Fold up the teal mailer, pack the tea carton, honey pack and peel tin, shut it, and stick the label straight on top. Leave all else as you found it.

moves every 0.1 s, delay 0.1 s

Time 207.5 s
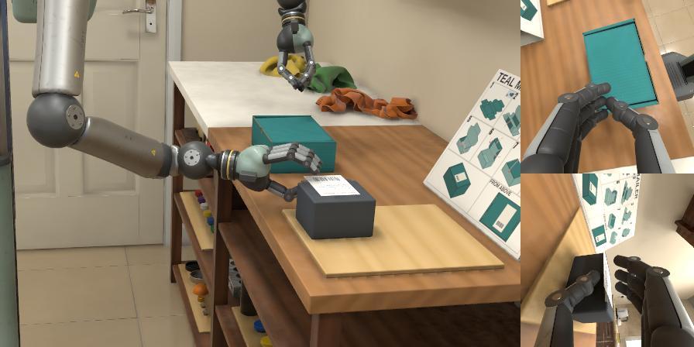C518 R527628641598502481501400494018t500482645i523517647m500517646r477517647e412596605 L524609763511585448402516506000t500506644i523496646m500492647r477496646e445532819

Rt500505500i500495500m500496500r500495500
Rt500505500i500495500m500496500r500495500
Rt500505500i500495500m500496500r500495500
Rt500505500i500495500m500496500r500495500
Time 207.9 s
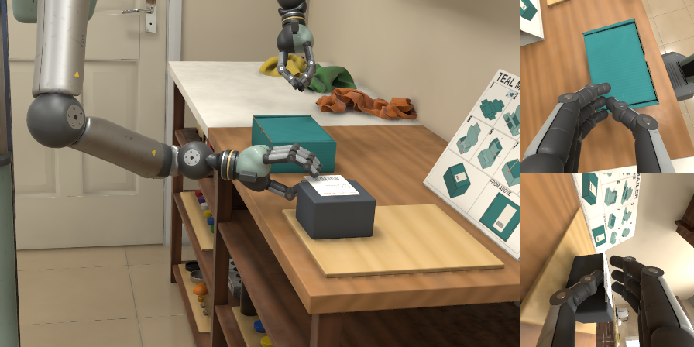C518 R527628641598502481501400494009t500486645i523512647m500513646r477512647e412596605 L524609763511585448402516506000t500506644i523496646m500492647r477496646e445532819

Rt500505500i500495500m500496500r500495500
Rt500505500i500495500m500496500r500495500
Rt500505500i500496500m500496500r500496500
Rm500496500r500497500
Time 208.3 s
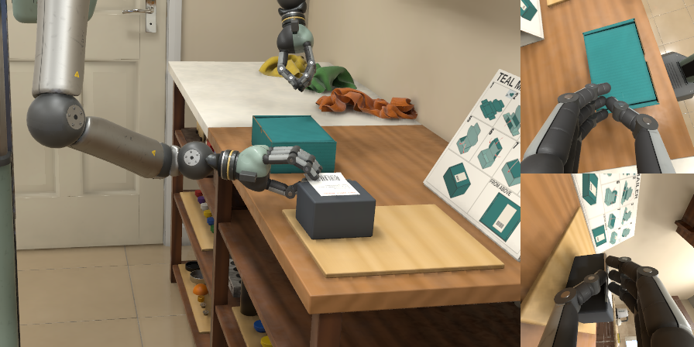C518 R527628641598502481501400494000t500492645i523506647m500509647r477507647e412596605 L524609763511585448402516506000t500506644i523496646m500492647r477496646e445532819

Rt500501500i500499500m500499500r500498499
Rt500503498i500498499m500498499r500497498
Rt500506496i500497498m500497498r500496497
Rr500496498
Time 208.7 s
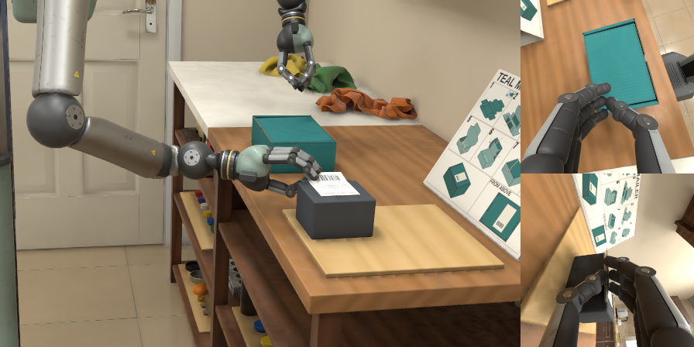C518 R527628641598502481501400494000t500492645i523504646m500509647r477506647e412596605 L524609763511585448402516506000t500506644i523496646m500492647r477496646e445532819

R499497500t500506497i500498499m500496498
R499494500r500496499
R498492500t500505498
R498491500r500498500 Lt500498499
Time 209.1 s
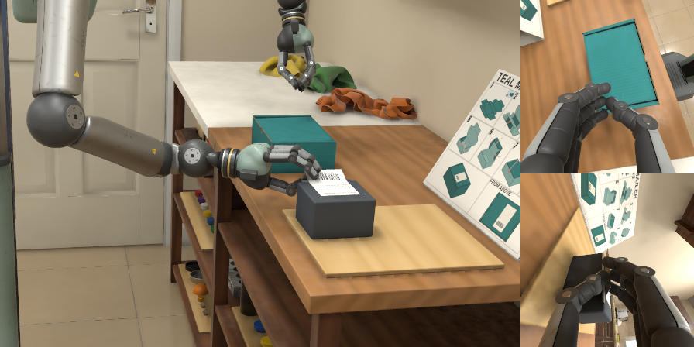C518 R527627641598502481501400494000t500494644i523502645m500509646r477504646e412595605 L524609763511585448402516506000t500506644i523496646m500492647r477496646e445532819

R498489501
R498487503
R498485503m500495498
R498483501
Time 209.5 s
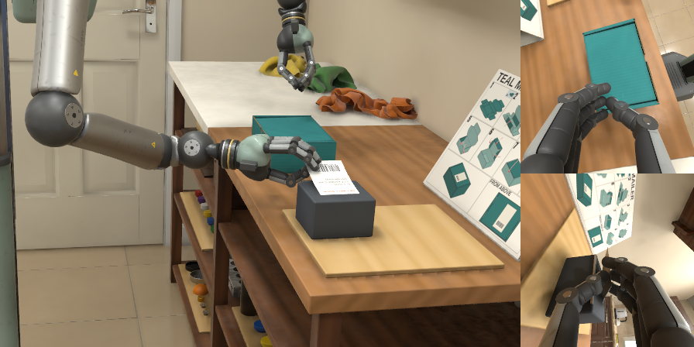C518 R527622642598502481501400494000t500494644i523502645m500509646r477504646e412594603 L524609763511585448402516506000t500506644i523496646m500492647r477496646e445532819

R495476499
R492470498
R490470506e501496494
R490475516500499500500
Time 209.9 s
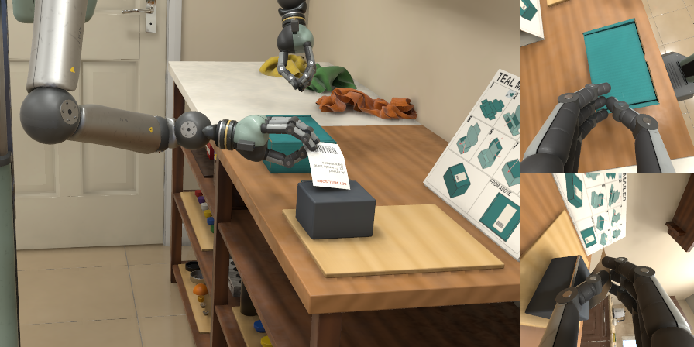C518 R524610643598503481501400494000t500494644i523502645m500509646r477504646e411592599 L524609763511585448402516506000t500506644i523496646m500492647r477496646e445531819

R492484525499496499500 Lt500497499
R495493531499492499500
R496497534500486499500
R496498532500481500500
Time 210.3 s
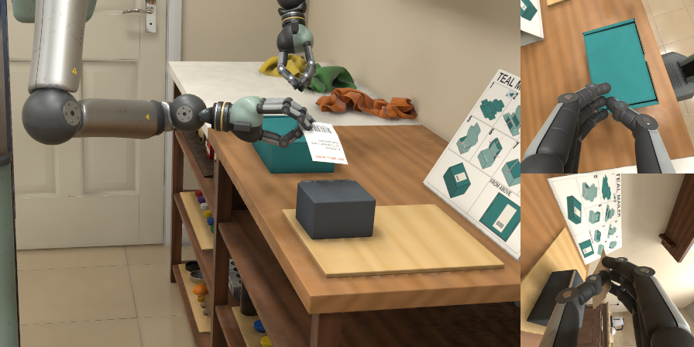C518 R523605656600502493501400495000t500494644i523502645m500509646r477504646e412592600 L524609763511585448402516506000t500506644i523496646m500492647r477496646e445531819

R495500531499478500500
R495500531499477499500
R496500532500477499500
R497500533500477500500
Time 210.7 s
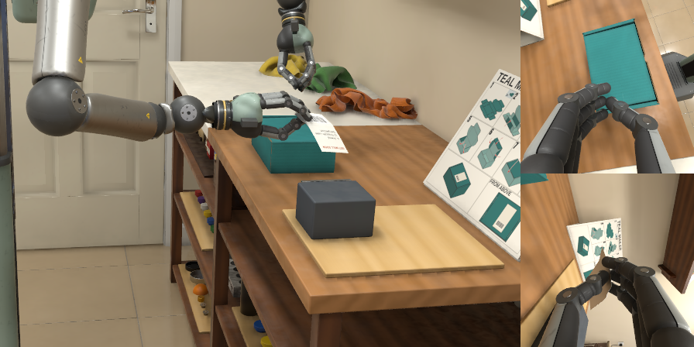C518 R522605669597501522502400497000t500494644i523502645m500509646r477504646e416586591 L524609763511585448402516506000t500506645i523496646m500492647r477496646e445531819

R497499533499478500500e526480485
R496499533499478499500
R497500533499477499500
R497500532499477500500
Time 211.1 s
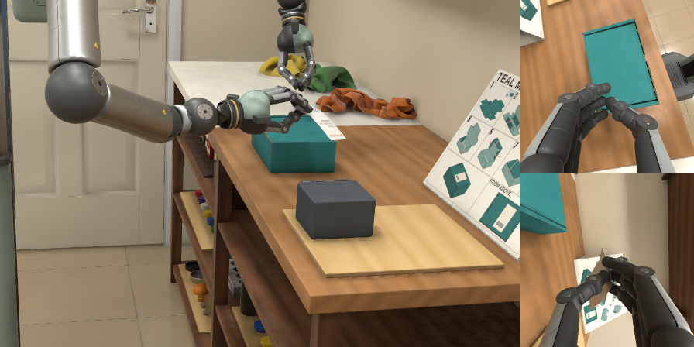C518 R521605684585501553502400498000t500494644i523502645m500509646r477504646e425578585 L524609763511585448402516506000t500506645i523496646m500492647r477496646e445531819

R497500532500477500500
R496501533500477499500
R495501533499477499500
R495502532499477500500
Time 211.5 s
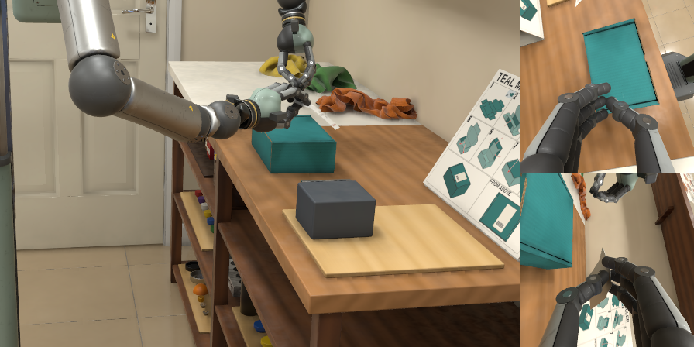C518 R520606700563500578501400499000t500494644i523502645m500509646r477504646e435575585 L524609763511585448402516506000t500506645i523496646m500492647r477496646e445531819

R494503532500477500500
R493503533500478499500
R493503533499480499500
R492503533499484499500
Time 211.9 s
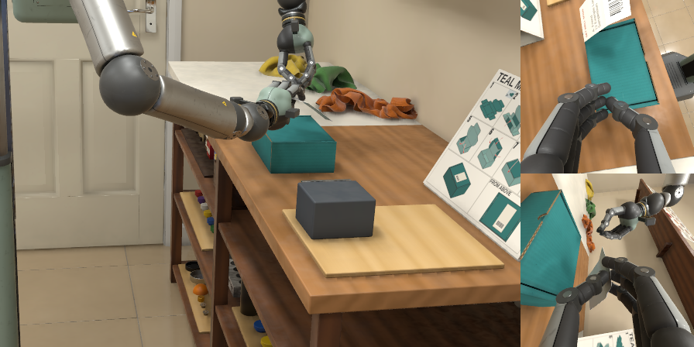C518 R518607715534499594500400499000t500494644i523502645m500509646r477504646e446575590 L524609763511585448402516506000t500506645i523496646m500492647r477496646e445531819

R491503534500490500500
R491503531
R494502519
R497499506
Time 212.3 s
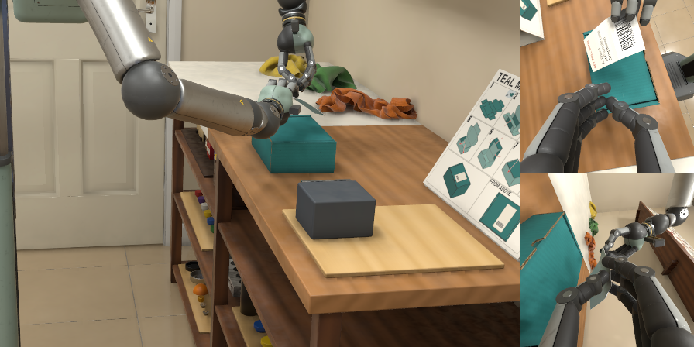C518 R515609729523499597500400499000t500494644i523502645m500509646r477504646e453579600 L524609763511585448402516506000t500506645i523496646m500492647r477496646e445531819

hold
hold
R498504498500501501500
R496509498501502502500 Lt500498499
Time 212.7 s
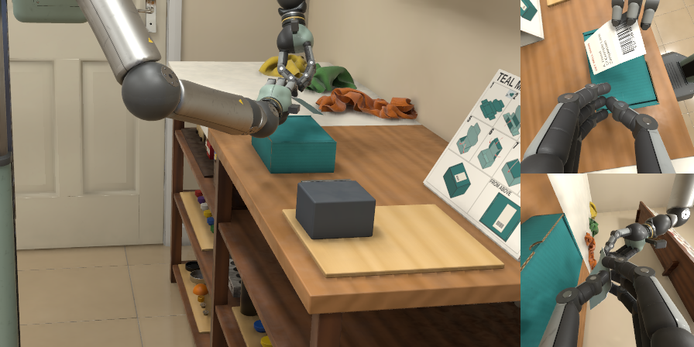C518 R514610729523500597501400500000t500494644i523502645m500509646r477504646e453580601 L524609763511585448402516506000t500506645i523496646m500492647r477496646e445531819

R495511499502503502500t500504499m500494498e496506503
R495511499502503503500
R497507499500501508500
R499503500497500513500
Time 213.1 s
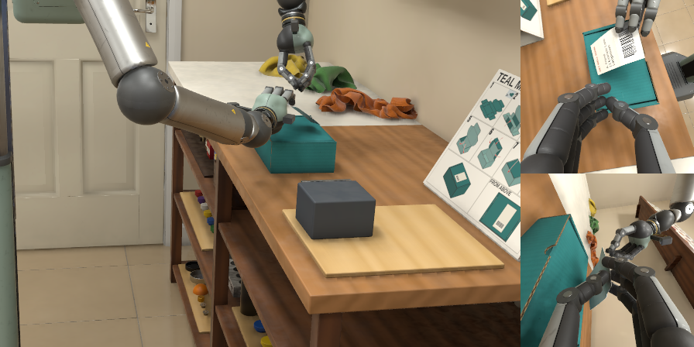C518 R513614728526499596506400497000t500494645i523502645m500509647r477504646e451582601 L524609763511585448402516506000t500506645i523496646m500492647r477496646e445532819

R501502501495500517500
R501504500495500520500
R501504500495500521500
R501505500494500520500
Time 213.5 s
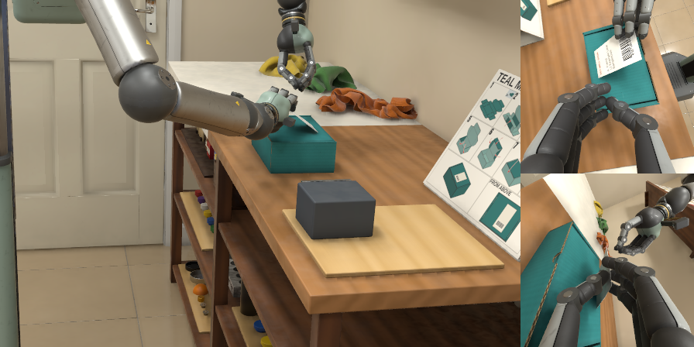C518 R514616729525511596533405502000t500494645i523502645m500509647r477504646e452581601 L524609763511585448402516506000t500506645i523496646m500492647r477496646e445531819

R501506500495500518500
R501506500496500516500
R500503500497500509500
hold
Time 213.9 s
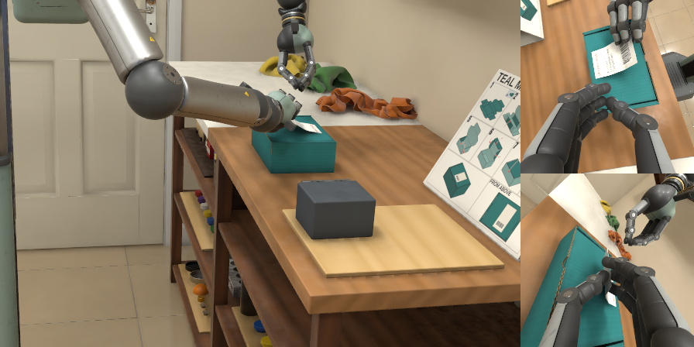C518 R515619729521522595556417507000t500494645i523502645m500509647r477504646e455579601 L524609763511585448402516506000t500506645i523496646m500492647r477496646e445532819

R498499500500500500500
hold
R499499500
Rm500493497
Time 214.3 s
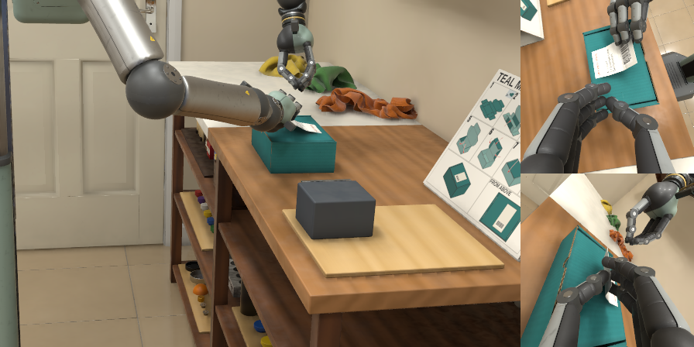C518 R514619729520523595556418508000t500494645i523502645m500509647r477504646e455579601 L524609763511585448402516506000t500506645i523496646m500492647r477496646e445532819

L502502493505500501500
R498500500500499500500 L507506481513500503500t500497499
L510509471518500505500
R498499498500499500500 L511512468520500505500
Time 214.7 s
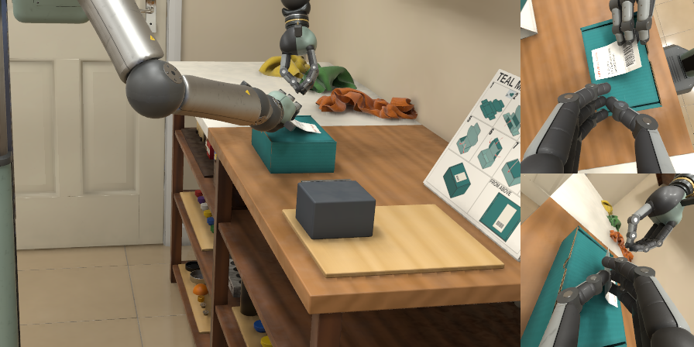C518 R514620729520523595556418508000t500494645i523502645m500509647r477504646e455579601 L526611758509591459401513508000t500506645i523496646m500492647r477496646e449530814

R498499498500498500500 L510513469520500505500e534488441
L507513470520500505500e533486433
R497499501500499500500 L506514471519500504500e528490427
L506515472515500503500e520498427
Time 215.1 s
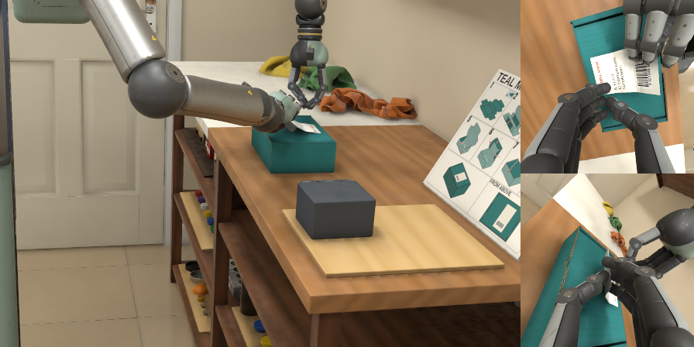C518 R514620728518523596556418509000t500494645i523502645m500509647r477504646e456579601 L530618745502599488401503511000t500506645i523496646m500492647r477496646e463525789

L504513479510500502500
L501512491
L498512500
L497512503
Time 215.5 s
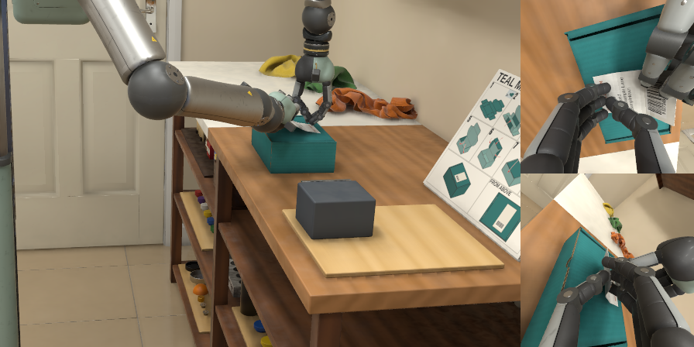C518 R514620728517523596556418509000t500494645i523502645m500509647r477504646e456579601 L532624738499600500401499511000t500506645i523496646m500492647r477496646e468526766

L497512501
L498512500
L497511499t500494497i500502499m500505498r500502499
L497511500t500484492i500507497m500509497r500507497
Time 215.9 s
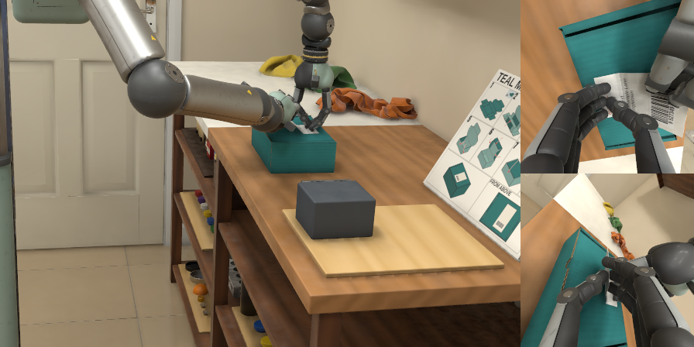C518 R513620729518523596556418510000t500493645i523502645m500508646r477504647e456579602 L532627738500600500401500510000t500506644i523496646m500493646r477496646e467529764

Lt500476485i500511494m500514494r500511494
Lt500476486m500515494
Li500506497r500505497
Rt500506497i500499500r500499500 Li500502500
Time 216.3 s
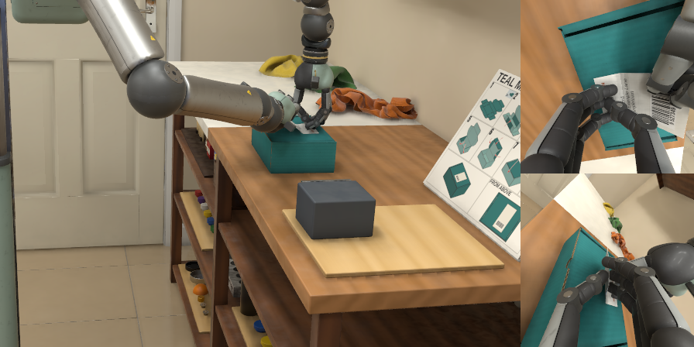C518 R513620729518523596556418509000t500493645i523502645m500508646r477504647e456579602 L532627738500600500401500510000t500503643i523506641m500492645r477506641e467529764

hold
R500498500t500503499m500497499
R500497500t500499500i500501500m500499500r500500499 Lr500500501
R500497500m500501500
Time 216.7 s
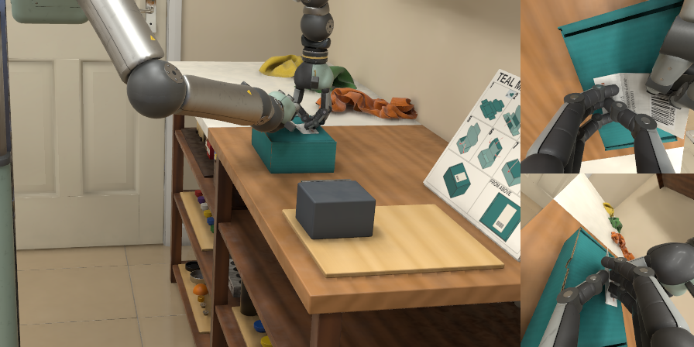C518 R514619729518523596556418510000t500493645i523501645m500508647r477504647e456579602 L532627738500600500401500510000t500503643i523507641m500492645r477506640e467529764

R500497501t500499500i500502500r500501500
R501497501t500499500i500502500m500502500r500502501
R501497501i500503500m500502500r500503500
Rt500495499i500506500m500505500r500506500
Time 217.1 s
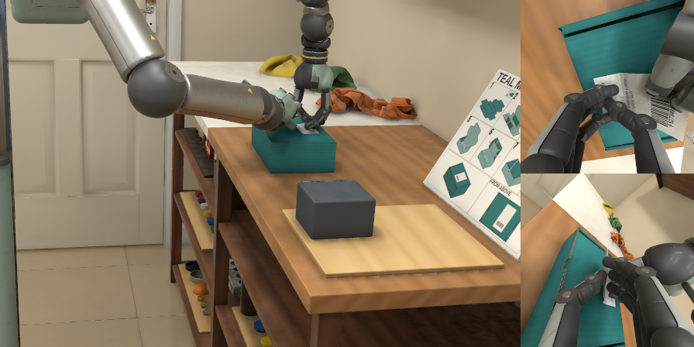C518 R514619729517523596556418509001t500491646i523503645m500509647r477505647e457579602 L532627738500600500401500510000t500503643i523507641m500492645r477506641e467529764

R501498501t500491499i500510501m500508500r500510500
R501498501t500487498i500512501m500510500r500511500
R501498500t500488498i500510501m500507500
R497498499t500491499m500503500
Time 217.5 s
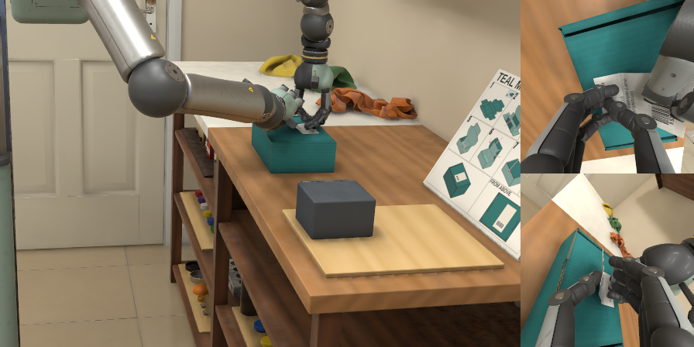C518 R514618729517523596556418509019t500481645i523513646m500518646r477515646e457578602 L532627738500600500401500510000t500503643i523507641m500492645r477506641e467529764

R491498498t500495499i500503501
R485499497m500499500
R481498497t500502499
R478497497t500504499m500499500
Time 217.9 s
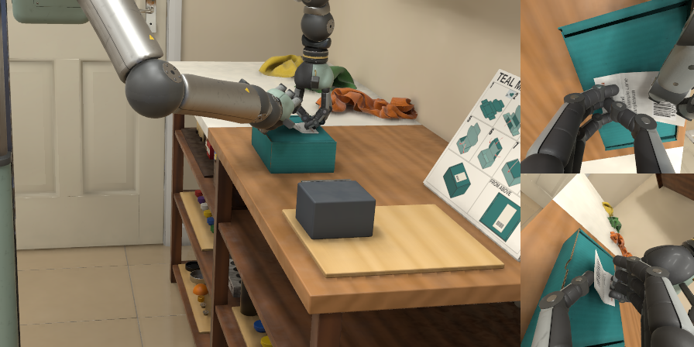C518 R512618728518523596556418509028t500473645i523518647m500519646r477518646e455578600 L532627738500600500401500511000t500502642i523507641m500491645r477506641e467529764

R479498496t500505499 Lt500481488
R487496486t500499500i500505500m500504500r500505500
R493489470e494479473
R499486456m500504500
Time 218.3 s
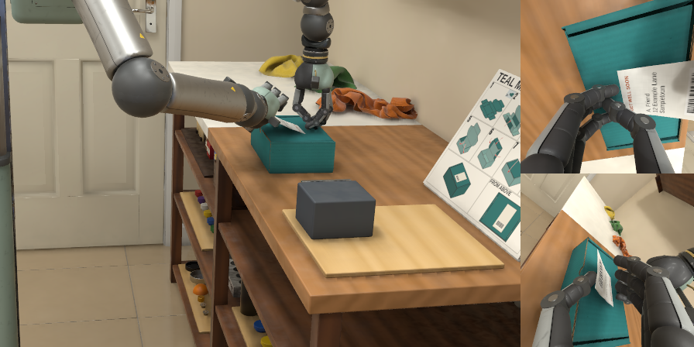C518 R504615721518523596556418509028t500475644i523521647m500521646r477521646e450574591 L532627738501600500401501511000t500501642i523507641m500490645r477506641e467529764

R502489451
R505492451t500499501i500501500r500501500
R506493453t500500501 Lt500484490i500499500m500516495r500499500
R506494452 Lt500490494i500496502m500512498r500496502
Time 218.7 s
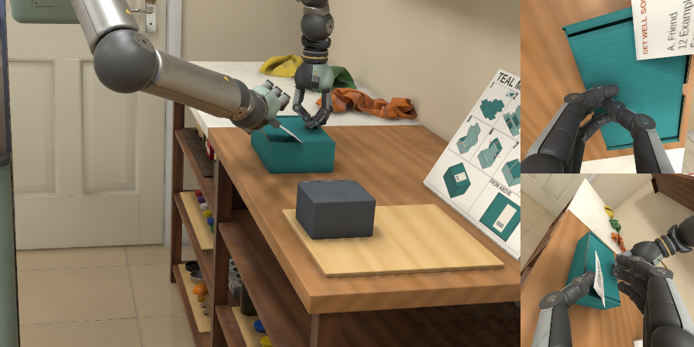C518 R505611701518523596556418510031t500474644i523523647m500523646r477523646e447563581 L532627738501600500401501510000t500501642i523507641m500490645r477506641e467529764

R506494451 Lt500496497i500493503m500508499r500493503
R505495463t500501500 Lt500503500i500491504m500504501r500491504
R502497484 Lt500504500i500492503m500502501r500492503
R500499498t500501500 Lr500495502
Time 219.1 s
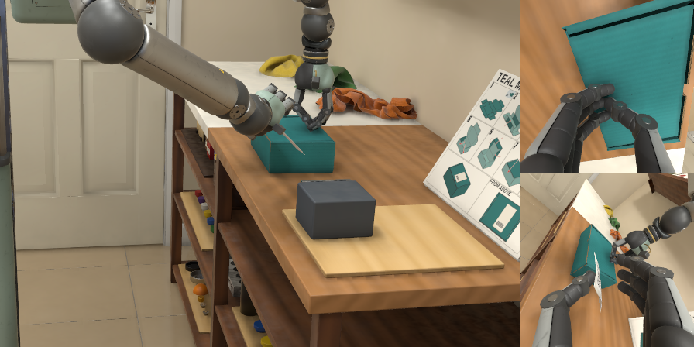C518 R506609683518523596556418510031t500474645i523523647m500523646r477523646e442550572 L533627738501600500401501510000t500504643i523499644m500491645r477499644e467529764

Rt500501500 Lt500492496i500502499m500506499r500502499
Lt500482490i500508496m500511497r500507497
Rt500501500 Lt500478487i500510495m500514496r500509496
hold
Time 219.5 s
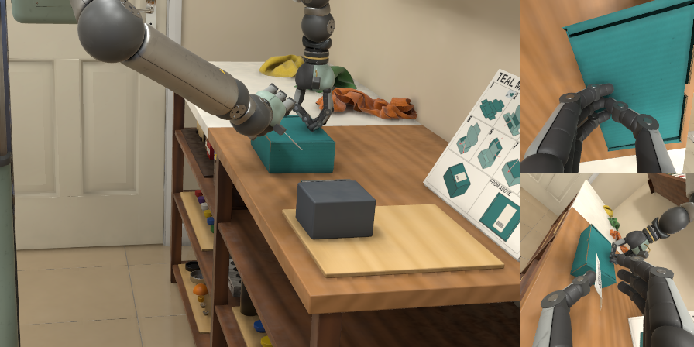C518 R506609683517523596556418509030t500475645i523523647m500523646r477523646e442549571 L533627738501600500401501511000t500503642i523502643m500492645r477501643e467529764

R499500502t500501500 Lt500481489i500503499m500515496
Lm500516495
Lt500482489m500517495
Lt500482489
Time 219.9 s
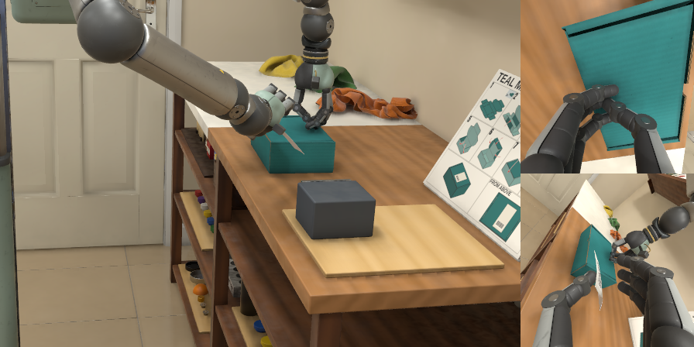C518 R506609683517523596556418509029t500476645i523523647m500523646r477523646e442550572 L532627738501600500401501511000t500501641i523506641m500490645r477507641e467529764

Lt500481489
Lt500482489m500516495
Lt500488493i500497501m500513497r500497502
Lt500495496i500494503m500509499r500494503
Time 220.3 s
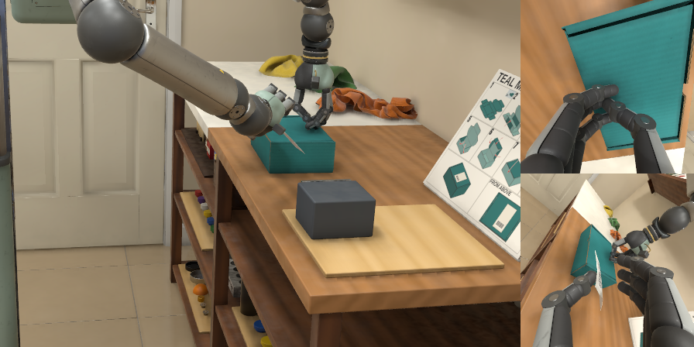C518 R506609683517523596556418509029t500476645i523523647m500523646r477523646e442550572 L532627738501600500401501511000t500501642i523506641m500490645r477507641e467529764

R503496505501500498500i500496500m500497500r500497500 L495503501t500501499i500492504m500505500r500491504
R509488515502499494500i500495500m500495500r500495500 L495489502t500505501i500492504m500502501r500491504
R512485524503498490500i500495500 L495477506497500500500
R510490531503499489500i500495500m500495500r500495500 L494469513492500498500m500502500
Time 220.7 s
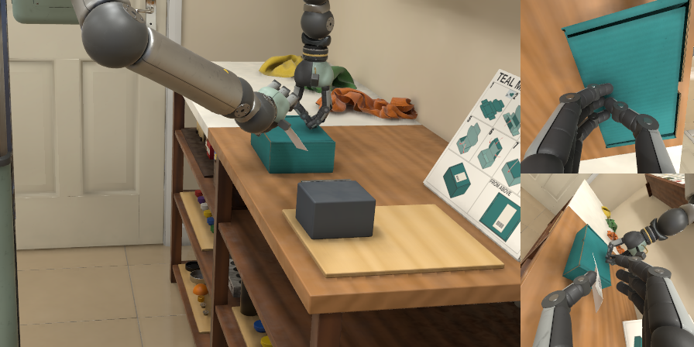C518 R510606687518520596551414508026t500476645i523519647m500520647r477520646e443552573 L532624738500600499401500511000t500505643i523498645m500490647r477498645e467528766

R507498535503499489500i500495500m500495500r500495500 L491471521486500497500t500498499i500499500m500504499r500500499
R507501537504499489500t500502500i500499500m500499500r500500499 L490476527483500496500t500488493i500505497m500508497r500506497e480492562
R506504537503500491500t500505498i500499499m500500499r500500499 L488481530481500495500t500480487i500510495m500513494r500510495
R504505536502500494500t500506498i500499499m500500499r500500499e513522525 L487486531480500495500t500484490i500508496m500511495r500507497
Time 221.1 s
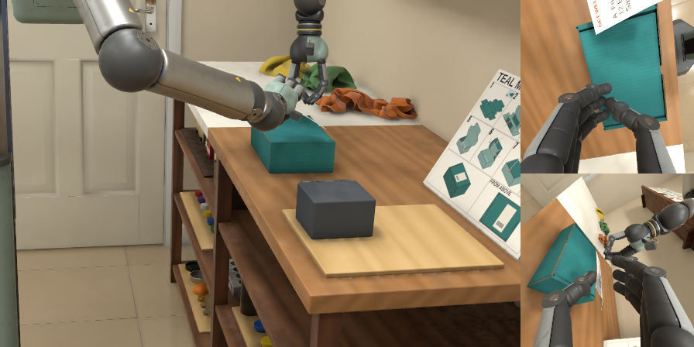C518 R515605702519512597536407504022t500477645i523515647m500516647r477516646e448563581 L529613748505598479401507510000t500504641i523499644m500491647r477499644e463522790

R501505535501500497500t500507498i500498499m500498499r500498500 L485491532480500496500t500493496i500501500m500508497r500501500
R497505535 L484493532480500496500t500501501i500494503m500505499r500494503
R493507536t500503500 L487495527484500496500t500507503i500491504m500502500r500492504
R491507536t500502500i500498500m500498500r500498500 L492498515r500493503
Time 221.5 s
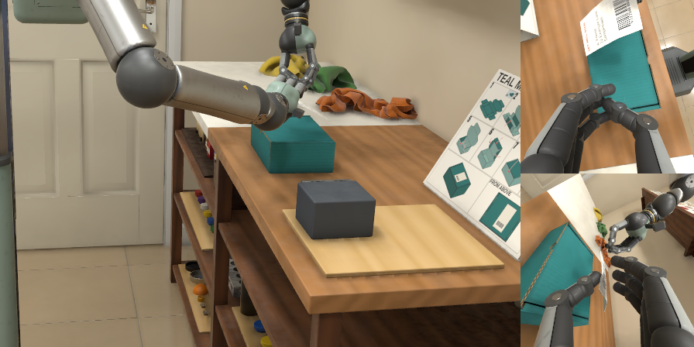C518 R516608718519510598532405503014t500483643i523514646m500515645r477515646e453572591 L524609761510587452401515506000t500502641i523501644m500490647r477501644e449526815

R492505528 L497499503498500499500
R495503512t500502500i500498500m500498500r500498500 Lt500499499i500500501m500503499r500499500
Ri500498500 L499500498t500489494i500506498m500508497r500506498
R499499498t500502500m500498500r500498500 Lt500480488i500511495m500513494r500511495
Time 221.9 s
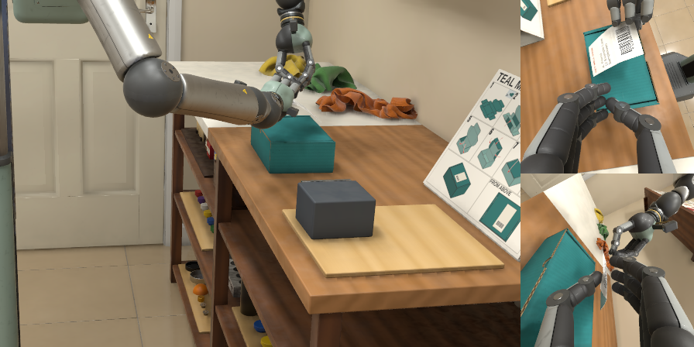C518 R514610728519510598532405503011t500485643i523512646m500513645r477513646e454578599 L524609763512585448402517506000t500506642i523496646m500491647r477496646e444528820

Ri500498500 Lt500482489m500512494
Rt500502500r500498500 Lt500491495i500502499m500509496r500502499
Ri500498500m500498500 Lt500500499i500496502m500506497r500495502
Rt500498502i500504501m500502501r500503501 Lt500507503i500492504m500503499r500491504
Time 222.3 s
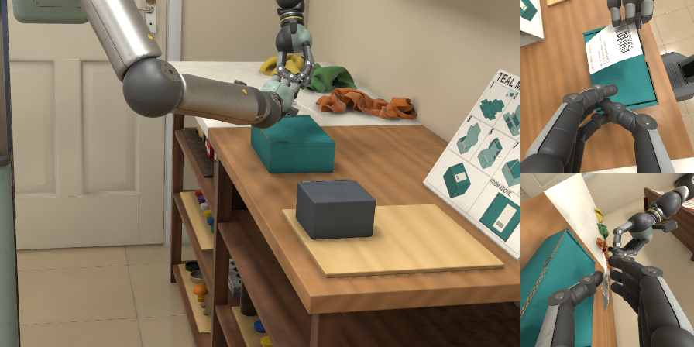C518 R513610728519510598532405504007t500487643i523510646m500511645r477511646e454578599 L523609763512585448402517505000t500499639i523504642m500489648r477505642e444528820

Rt500497503i500504501m500503501r500503501 Lt500508504i500492504m500502500r500492504
Rt500497503 Lt500506503i500494502r500495502
Rt500498501 Lt500501500i500498500m500503499r500499500
Lt500489494i500505497m500509496r500505497
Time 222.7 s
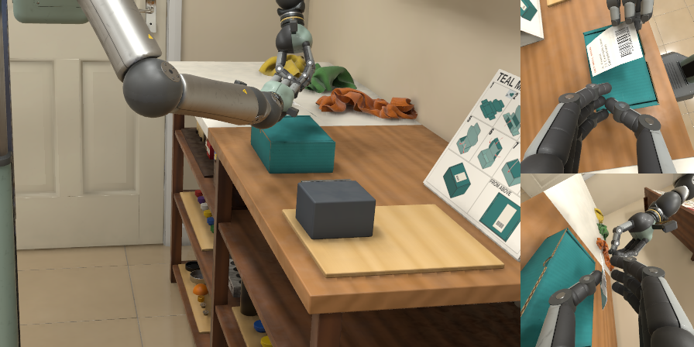C518 R514610728519510598532405504012t500484646i523513647m500514646r477513646e454578599 L523609763511585448402517505000t500506642i523496646m500490648r477496646e444528820

Rt500499500 Lt500480489i500511495m500514494r500510495
Lm500513494
Lt500490495i500503499m500510496r500503499
Lt500499499i500496502m500508497r500496502
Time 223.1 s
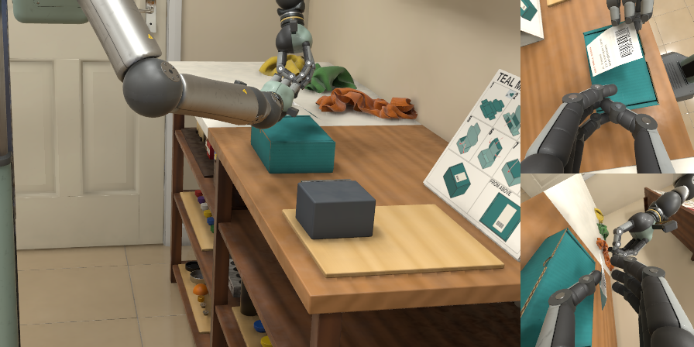C518 R514610728519510598532405504013t500483646i523514647m500514646r477514647e454578599 L523609763511585448402517506000t500499639i523505641m500489648r477505641e444528820

R498501500t500501500 Lt500506502i500491504m500505499r500492504
R494507501501501501500 Lt500508503i500491504m500503500r500492504
R492512502501501503500
R494513501500501505500t500501499 Lm500502499
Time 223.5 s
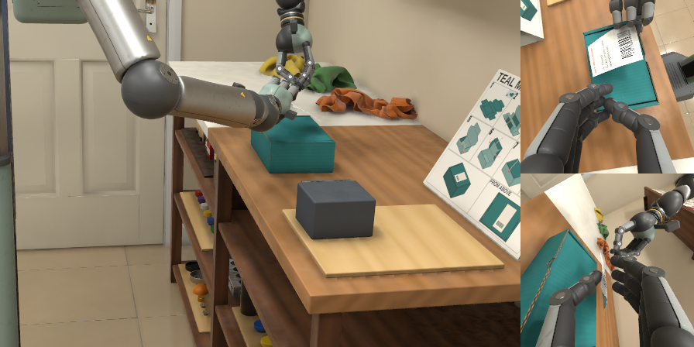C518 R512612728520510597534406503013t500484646i523514647m500514646r477514647e454579599 L523609763511585448402517506000t500505641i523497645m500490648r477498645e444528820

R497511500499501508500 Lt500496498i500502499m500505498r500502499
R497509500498501512500 Lt500486492i500508496m500509495r500507496
R497507499497501515500 Lt500480487i500512494m500513493r500511494
R497507499497501516500 Lt500485491i500507497m500511495r500507497
